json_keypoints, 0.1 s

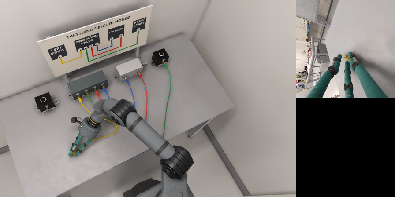R 498 294 23, -31 74 -60, 91 6 -41, 28. Camera 175 185 1326, 30 -27 -91, -46 -88 11
{"arm": {"points": [535.5, 205.7, 95.2, 476.1, 292.6, 32.9, 519.4, 295.3, 13.5]}}

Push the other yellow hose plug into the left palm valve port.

{"arm": {"points": [535.5, 205.8, 94.4, 488.5, 293.4, 26.4, 506.7, 294.5, 18.2]}}
